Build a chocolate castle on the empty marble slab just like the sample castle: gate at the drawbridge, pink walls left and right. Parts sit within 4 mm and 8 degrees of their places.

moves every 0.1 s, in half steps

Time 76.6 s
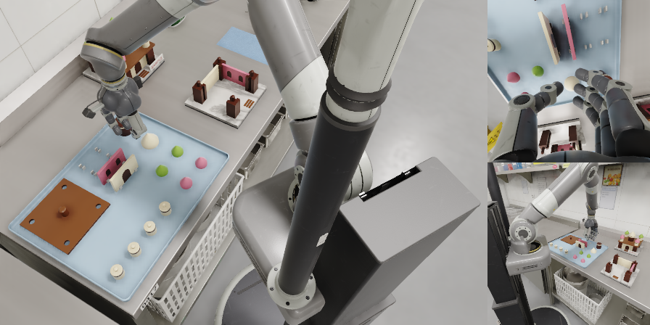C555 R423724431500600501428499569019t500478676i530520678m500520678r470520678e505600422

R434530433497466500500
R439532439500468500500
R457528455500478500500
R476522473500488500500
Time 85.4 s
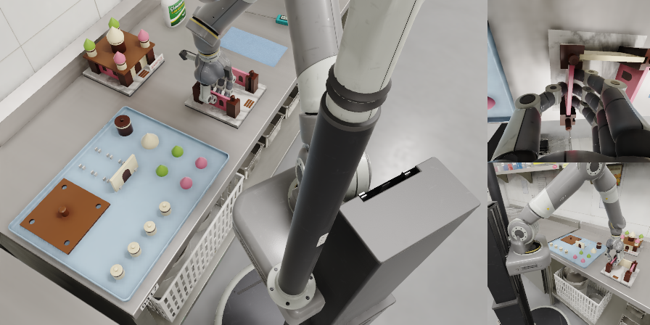C555 R481739479505600508549491587003t500487676i530513678m500513677r470513678e528597428

Rt500498500i500501500m500502500r500501500
Rt500498500i500503500m500503500r500503500
Rt500497500i500504500m500504500r500504500
hold
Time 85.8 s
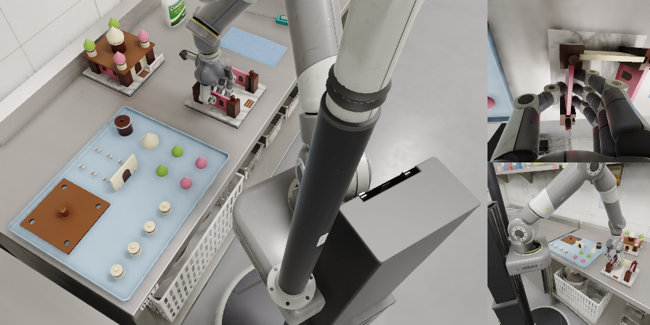C555 R481739479505600508549491587009t500483676i530515678m500516678r470515678e528597428

Rt500497500m500499500
Rm500499500
R500492500t500496500i500503500m500503501r500503500
R500478500
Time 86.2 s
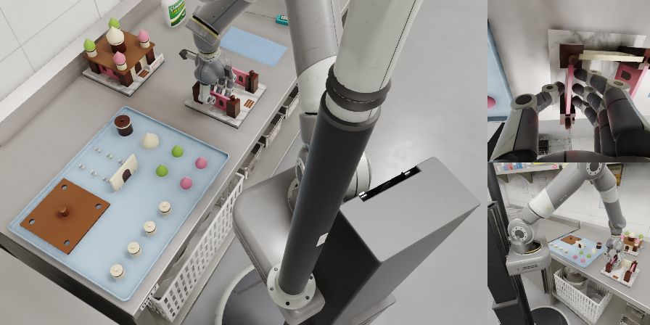C555 R481738479505600508549491587015t500480676i530518678m500518678r470518678e528597428

R495458494500496500500m500503500
R488442484500490500500
R475438471498482501500
R462446459498474501500m500501500
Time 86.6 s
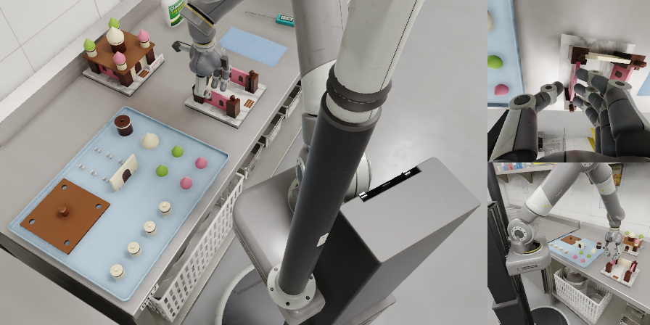C555 R477726474503600508540491591018t500478676i530520678m500519678r470520678e530591422

R456458451497468500500
R452470446497464500500e500486484
R451480447497464500500
R452484449497464500500
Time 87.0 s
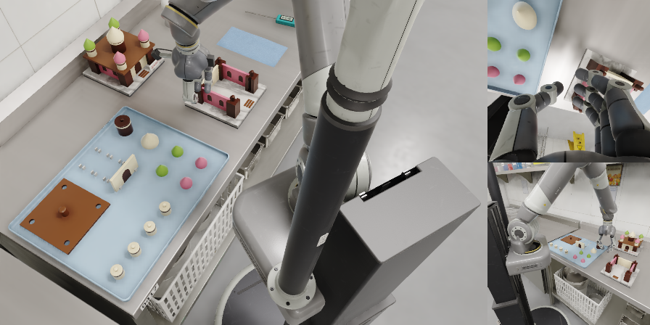C555 R466719463501600508514492599019t500478676i530520678m500520678r470520678e529587417

R451488444496464501500
R451492444496464501500
R452496449497466500500
R451498447497466500500
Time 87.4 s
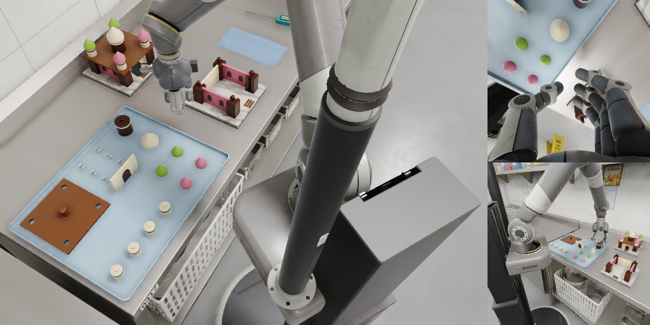C555 R457718452500600506490494599019t500478676i530520678m500520678r470520678e526586416

R452500446497464500500
R452502446497464500500e482510506
R452504446497464500500e481514508
R451506447497464500500e475514507
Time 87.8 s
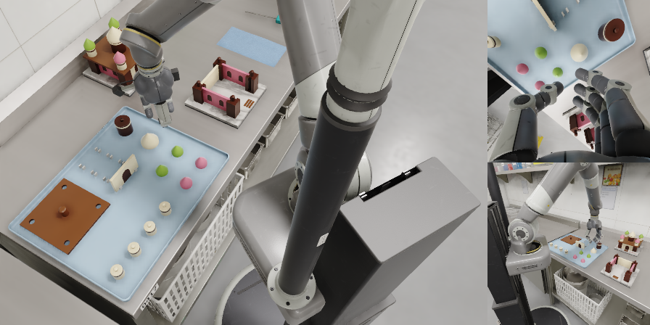C555 R445719439499600503460496591019t500478676i530520678m500520678r470520678e521588416

R451508447497466500500
R451508447497466500500
R452512446497464500500
R452514446500464500500
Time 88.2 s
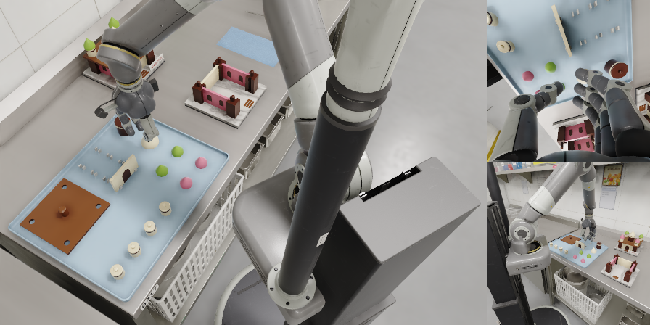C555 R435720428499600502439498579019t500478676i530520678m500520678r470520678e514591417

R451518447500464500500
R451520447497464500500
R453526448497466500500e456534509
R456534451499468498500e453538509
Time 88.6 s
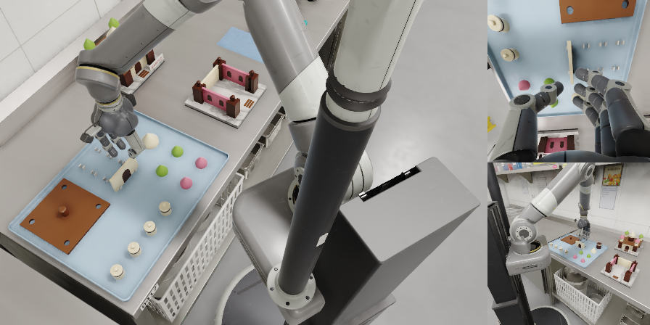C555 R423726415500600500418500557019t500478676i530520678m500520678r470520678e504597418

R466536460500474500500
R479532476500484500500
R490522490
hold
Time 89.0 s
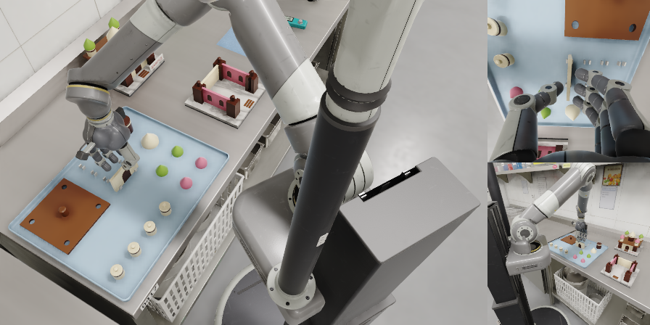C555 R419732411501600500413500549019t500478676i530520678m500520678r470520678e497603419

R500502500
hold
hold
R498508501500498500500
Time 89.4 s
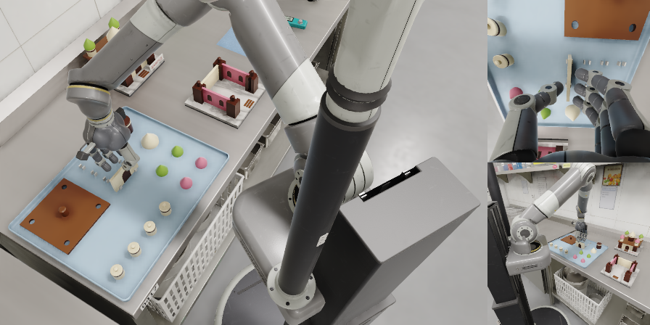C555 R419732411500600500413500549019t500478676i530520678m500520678r470520678e497603419

R497518502
R496532501
R498542501
R501536502
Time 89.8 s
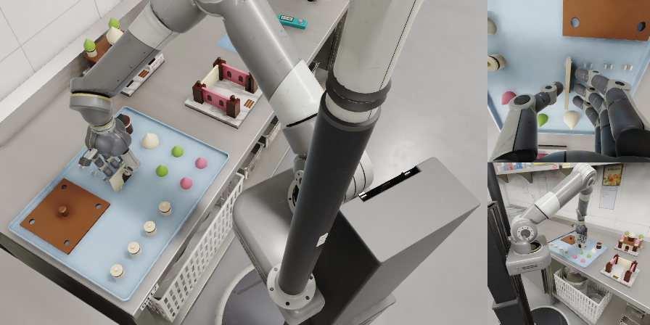C555 R418740411501600500412501548019t500478676i530520678m500520678r470520678e494607420

R500524500500500503500
hold
hold
R500500500
Rt500506500i500495500m500496500r500495500
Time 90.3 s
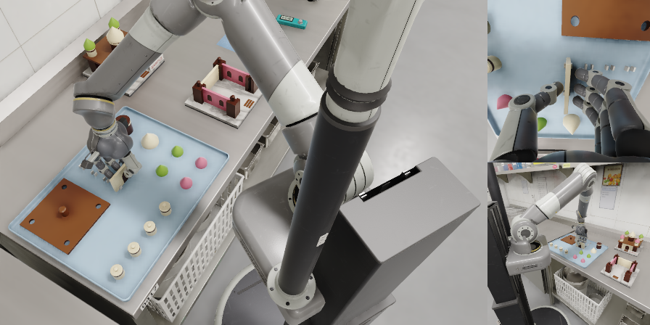C555 R418742411499600500412500548019t500478676i530520678m500520678r470520678e493609421

Ri500494500m500495500r500494500
Rt500506500i500494500m500495500r500494500
Rt500506500i500494500m500495500r500494500
Rt500506500i500494500m500495500r500494500
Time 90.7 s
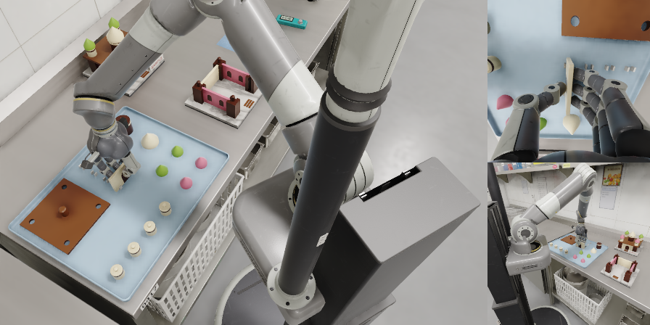C555 R418742411499600500412499548007t500484677i530514679m500515678r470513679e493609421

Rt500501499i500499499m500495500r500498499
Rm500498500
Rt500508497i500495498m500498499r500495498
Rt500514495i500492498m500496498r500493498
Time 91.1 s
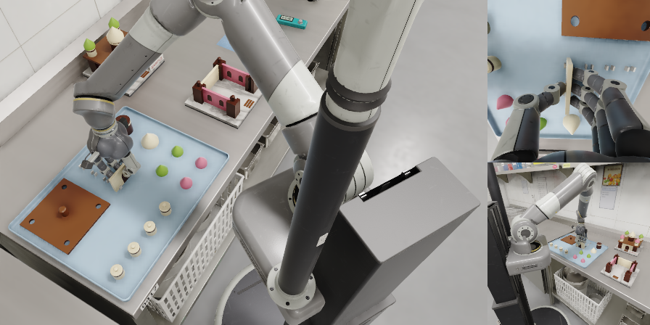C555 R418742411499600500412500548005t500484677i530512678m500512679r470512678e493609421

Rt500517493i500491497m500494497r500491497
Ri500491497m500493497
hold
hold
R500488500
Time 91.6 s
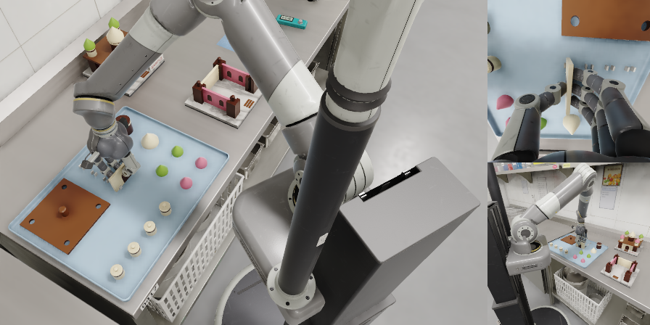C555 R418742411499600500412499548003t500486676i530512679m500512678r470512679e493609421

R503476500
R508466507
R517460515
R536458533e547470508
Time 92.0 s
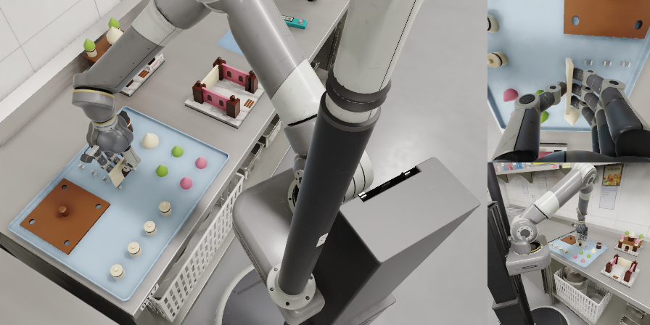C555 R420735413499600500412499548003t500486676i530512679m500512678r470512679e497604420

R557460549500500500500e564468513
R568462561e573464511
R574466564501500502500e573466508
R574470564
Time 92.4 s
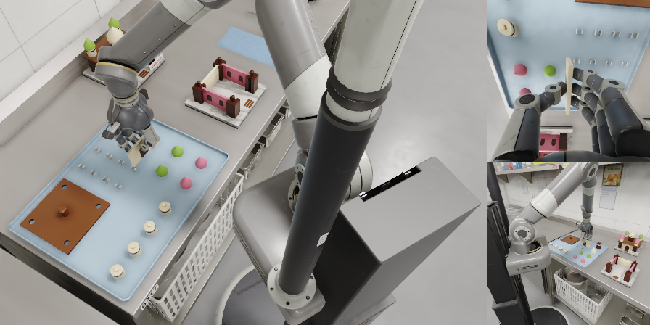C555 R434727425498600501412498548003t500486676i530512679m500512678r470512679e513597422

R575472566
R576472567500500500500
R576476567
R576478567500500500500e567486501
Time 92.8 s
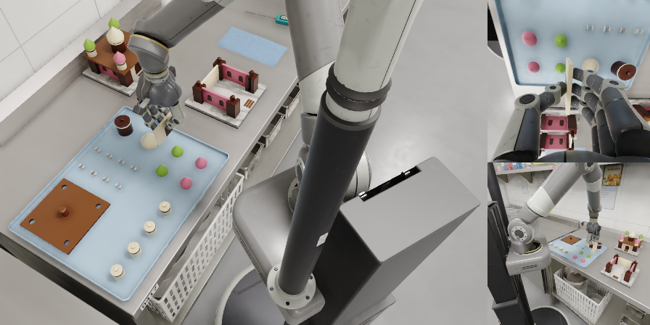C555 R448722438497600501412497548003t500486676i530512679m500512678r470512679e528591422

R575478566e566488499
R576480567501500502500e562488494
R576482567e559490494
R576482567e555496495
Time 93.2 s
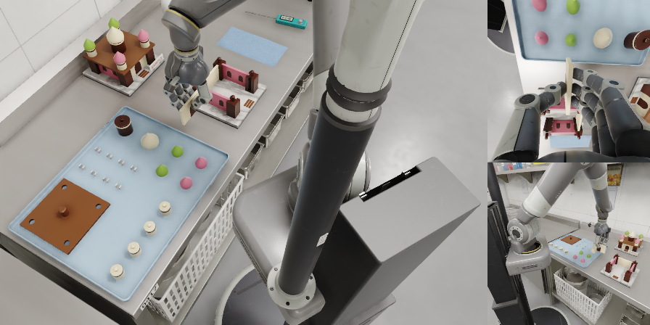C555 R467717454496600502412495548003t500486676i530512679m500512678r470512679e542588421

R577484569e552498497
R577488569500500500500e550500499
R577490569501500502500e548504500
R579494568e545508502
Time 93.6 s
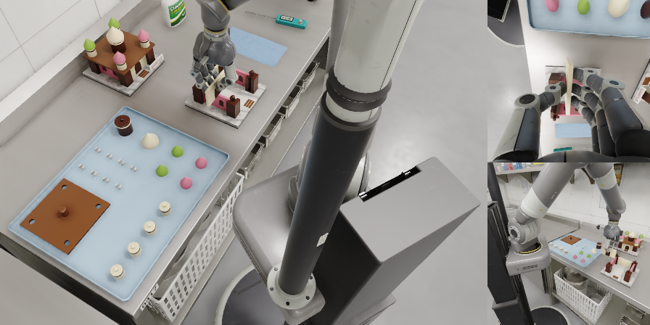C555 R485714469495600502412495547003t500486676i530512679m500512678r470512679e554588420

R576498567503500500500e542510505
R570508562
R559514552
R539520533
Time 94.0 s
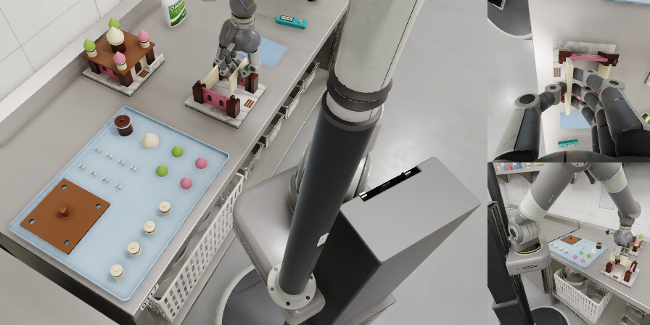C555 R500715483494600503412494547003t500486676i530512679m500512678r470512679e562592422

R518520516
R505512506
hold
hold
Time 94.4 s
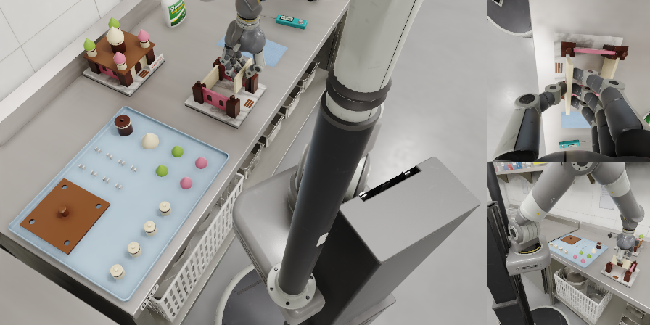C555 R503718485495600503412494547003t500486676i530512679m500512678r470512679e563593424

hold
R499512498501500502500
R498522497500500503500
R499524496
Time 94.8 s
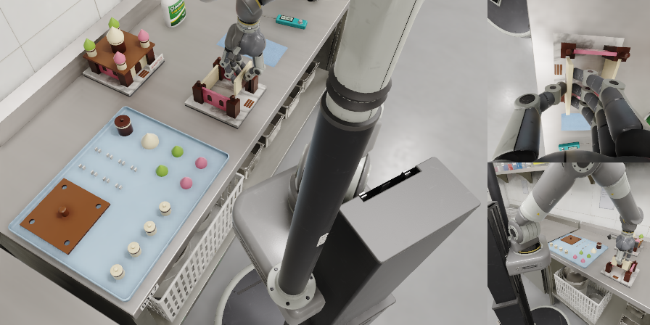C555 R502721485493600503412493547003t500486676i530512679m500512678r470512679e563594425

R500522497
R499520498
R498516501
hold
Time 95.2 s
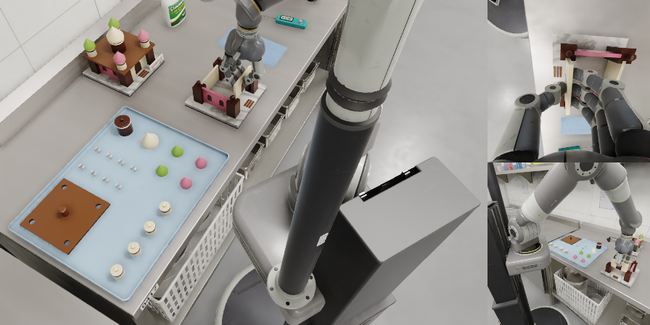C555 R502725485493600503412493547003t500486676i530512679m500512678r470512679e563596427

R502500499
hold
hold
R500514500
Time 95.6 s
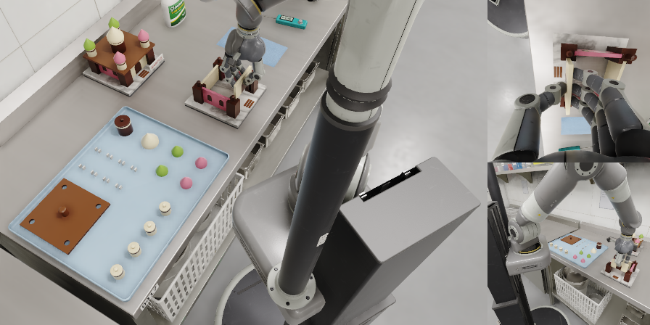C555 R502725484493600503412493547003t500486676i530512679m500512678r470512679e563596427

R500530500
R500546500
R500552500e500530526
R500546500t500515494m500492497
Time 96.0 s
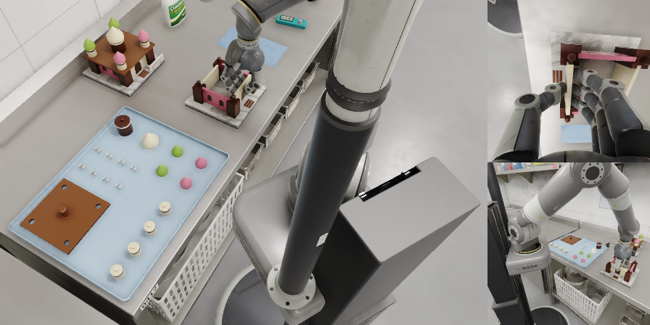C555 R502736484493600502412493547003t500486676i530512679m500512678r470512679e562601432

R500534500
R500518500
hold
hold
hold
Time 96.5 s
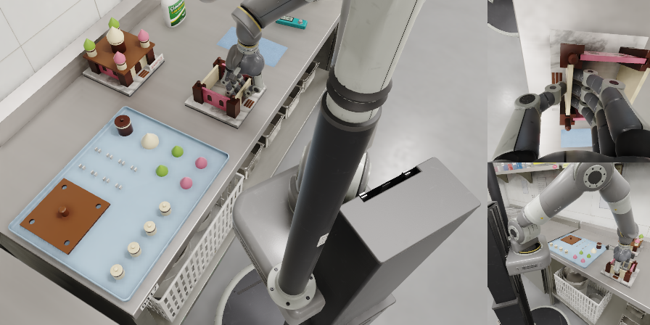C555 R502739484493600503412493547003t500486676i530512679m500512678r470512678e562604434

Rt500508497i500496498m500496498r500496498
Rt500499500i500499500m500499500r500499500
Rt500498500i500501500m500502500r500501500
Rt500497500i500503500m500503500r500503500
Rt500497500i500504500m500504500r500504500
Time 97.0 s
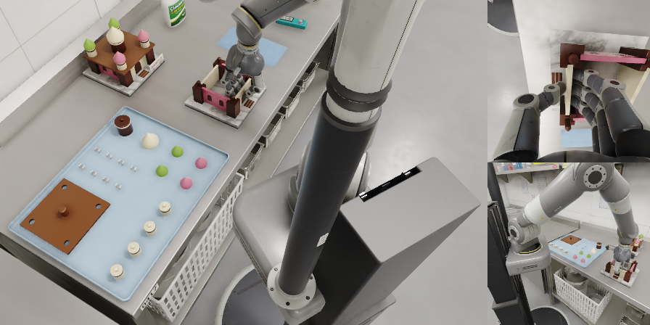C555 R502739485493600503412493547007t500483677i530513679m500514678r470513679e562604434

Rt500496500i500505500m500504500r500505500
Rt500498500i500503500m500502500r500503500
Rt500499499
hold
hold
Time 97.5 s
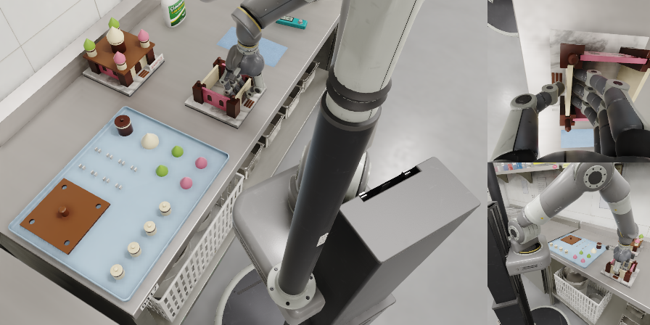C555 R502739484493600503412493547013t500480676i530517679m500517678r470517679e562604434

R500492500t500497500i500503500m500503500r500503500
R499482498
R499474498m500503500
R500472500
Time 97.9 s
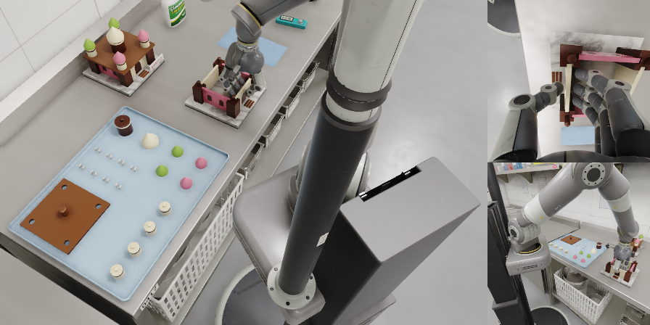C555 R502736484493600503412493547018t500478676i530520679m500519678r470520679e562602432

R501478502
hold
R500498500
hold
hold
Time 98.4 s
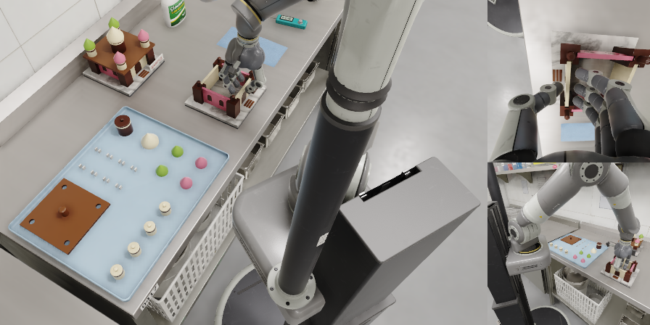C555 R502733484493600503412493547019t500478676i530520679m500520678r470520679e562600431

Rt500497501i500505501m500503501r500505501
Rt500480506i500524506m500520505r500524506
Rt500459507i500567500m500544506r500567500
Rt500444501i500590481m500559499r500590481
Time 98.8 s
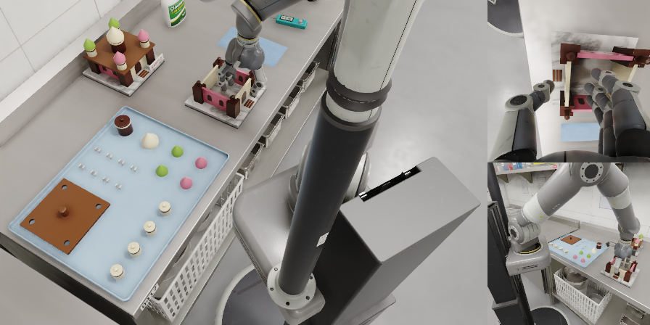C555 R502733484493600503412493547077t500452683i530566684m500551685r470566684e562600431

Rt500448494i500575472m500545495r500575472
Rt500468494m500529494
Rt500484495r500515489
Rt500490496i500505496r500505496
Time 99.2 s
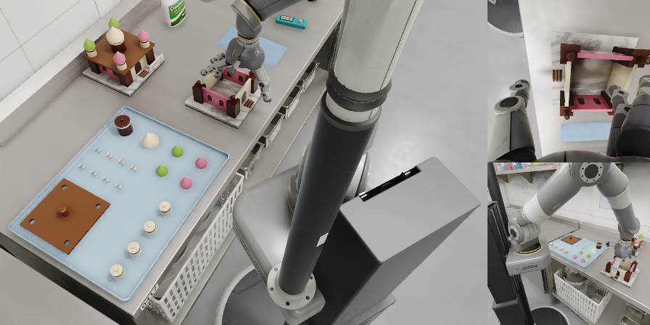C555 R502733484493600503412493547152t500412678i530624658m500590679r470624657e562600431

Rt500494497m500501499
R499492498t500505499m500491500
R496480495500502500500t500511500m500488500
R483468485500506500500t500512500m500490500
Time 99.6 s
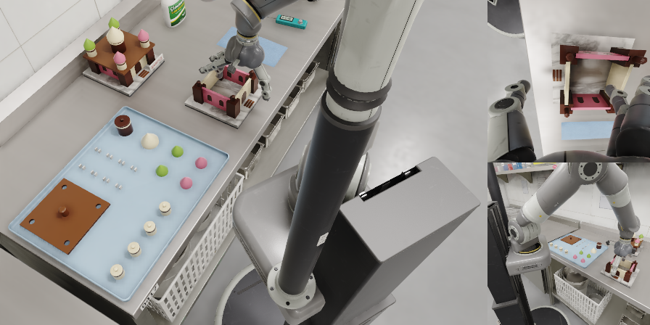C555 R502731484493600503413493548144t500415676i530625657m500582679r470625657e562599430

R466460470500512500500t500510499m500490499
R446458454500520500500t500507499m500490499
R433466441499526498500t500506499m500490499e456466474
R424478433499528498500t500506500m500489500e450474479
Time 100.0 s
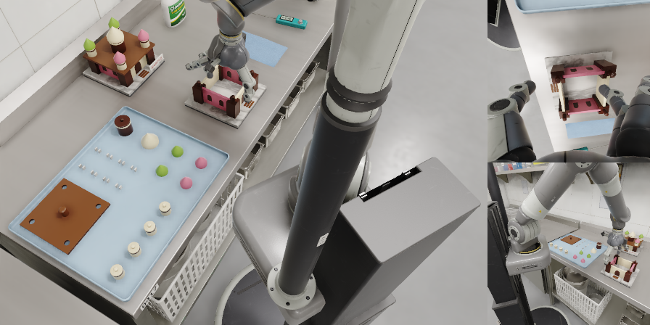C555 R489722473494600504422493562118t500426676i530625657m500567678r470625657e555591424

R421486432499530498500t500507500m500488500e444478481
R421490432499530498500t500508500m500487500e441482483
R421494432499528498500t500509500m500488500
R421500430499528498500t500509500m500488500
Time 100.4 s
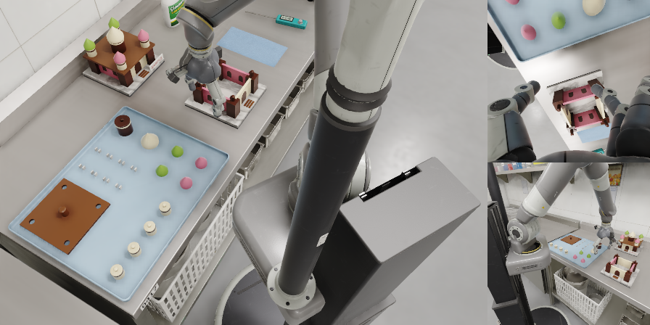C555 R474720460496600504436494577097t500433676i530625657m500554678r470625657e542587420

R421502430498530501500t500509500m500488500
R423502431498530501500t500509500m500488500
R421502432499528498500t500510500m500488500e441504490
R421506432499528498500t500510500m500488500
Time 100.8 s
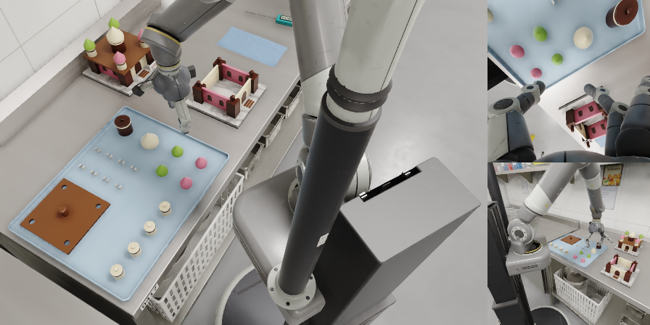C555 R454721443498600504458496590069t500445676i530625657m500538678r470625657e528587417

R421508432498530501500t500510500m500489500
R421508430498530501500t500512500m500495500
R423510431498528501500t500512500m500496500
R421510432500528500500t500512500e436518487
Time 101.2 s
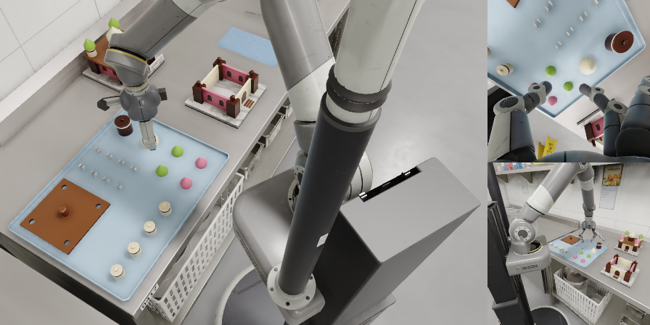C555 R436723428499600503480497598048t500458676i530625657m500530678r470625657e513589414

R421512432500530500500t500512500
R423512431498530501500t500501499m500497499
R423512431498528501500t500505499i500497502m500491498r500497502
R423514431498528501500t500502500i500499500m500499500r500499500
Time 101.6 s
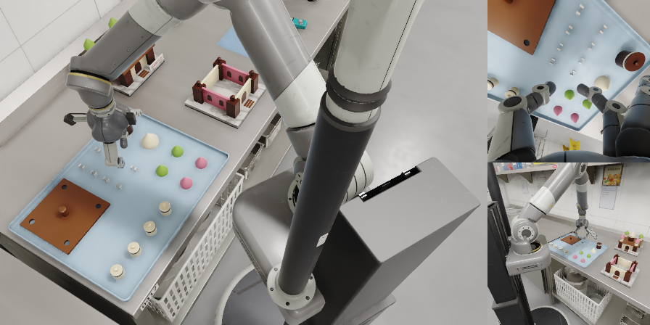C555 R419726413501600502502498600036t500465675i530623659m500524677r470623659e498595410

R423516431498528501500t500506499i500499501m500495499r500499501
R421518432498528501500t500502500i500502498m500505501r500502498e436536474
R422518434498530501500t500503500e436538474
R424520433500530500500e438540467
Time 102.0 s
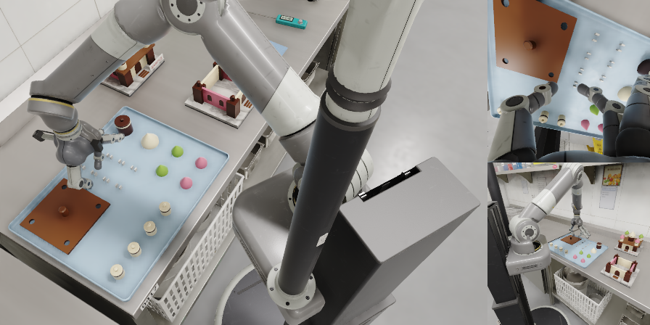C555 R404730400501600501523499597035t500468675i530622660m500526678r470622660e483603404

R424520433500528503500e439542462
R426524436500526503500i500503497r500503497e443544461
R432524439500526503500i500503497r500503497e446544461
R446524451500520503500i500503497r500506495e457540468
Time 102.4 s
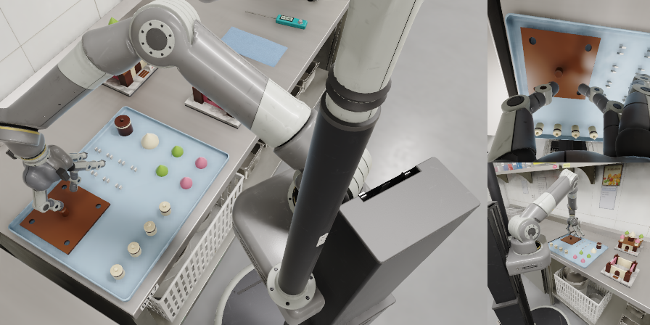C555 R386735384501600500545499590036t500469675i530618663m500528678r470618663e470613395

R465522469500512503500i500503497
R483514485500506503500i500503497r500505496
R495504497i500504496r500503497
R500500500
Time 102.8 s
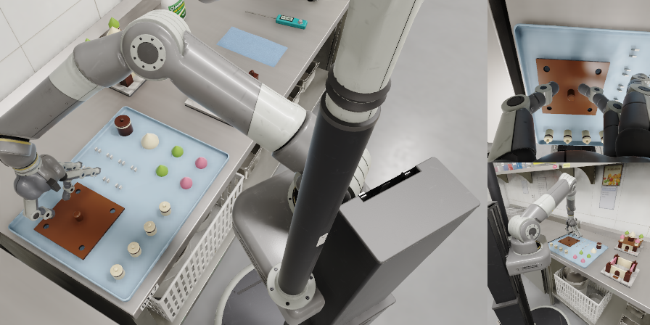C555 R382738381500600500548500588035t500469675i530615665m500528678r470624658e466617392

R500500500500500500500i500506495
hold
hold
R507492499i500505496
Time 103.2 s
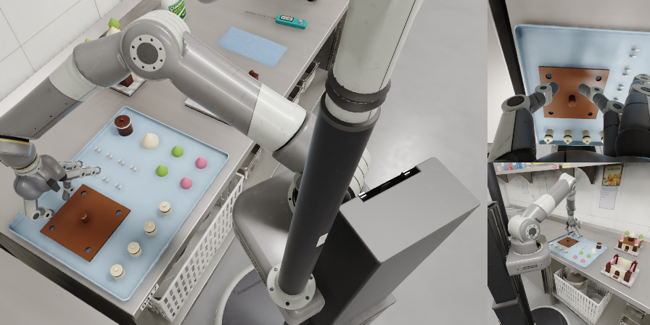C555 R382738381501600500548500588036t500469675i530618663m500528678r470625657e465617392

R518486496i500505496
R537492489i500505496
R556502484i500504496
R560514483
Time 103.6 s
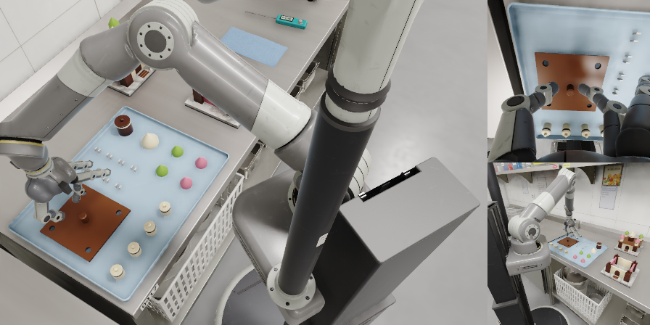C555 R391737378500600500548500588036t500469675i530623658m500528678r470625657e469611392

R552524485
R531534491
R512536496
R504536499
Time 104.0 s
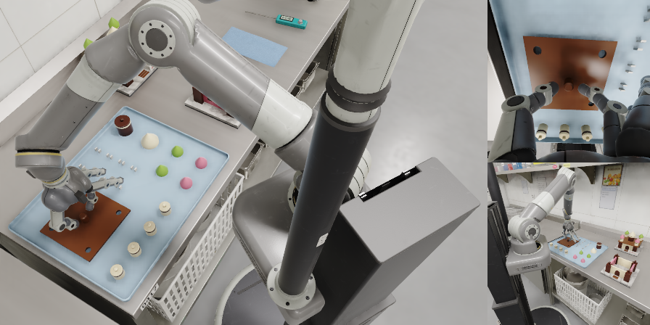C555 R397745376500600500548500588036t500469675i530624657m500528678r470625657e470610392

R500528500e491518507
R500514500
R501504502
hold
Rt500507500m500492500
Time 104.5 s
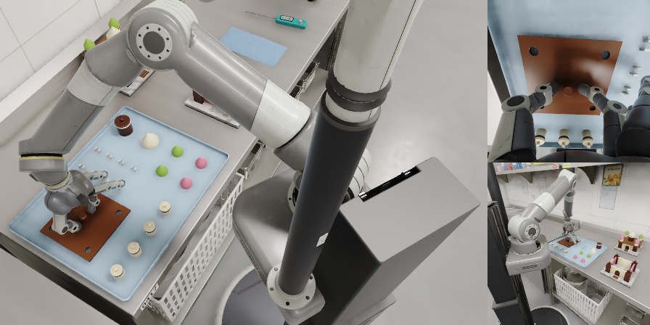C555 R397747376500600500548500588036t500469675i530624657m500528678r470625657e469613393

Rt500511500m500489500
Rt500511500m500488500
Rm500498500
Rt500503499i500498502m500494498r500498502
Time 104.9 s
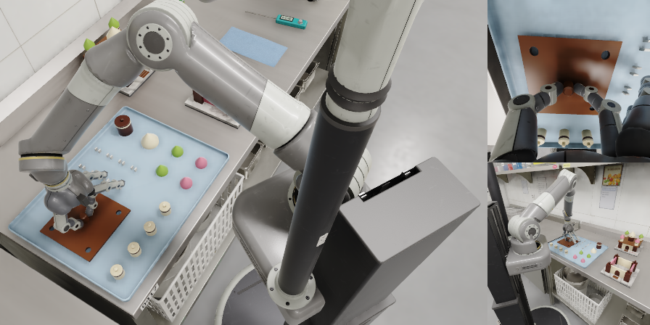C555 R397747376500600500548500588017t500478676i530624657m500519678r470625657e469613393

R500500500t500509496i500494505m500483492r500493506
Rt500516492i500493506m500472486r500493506
Rt500517492i500492506m500472486r500492506
Rt500518493i500492506m500471487r500492506
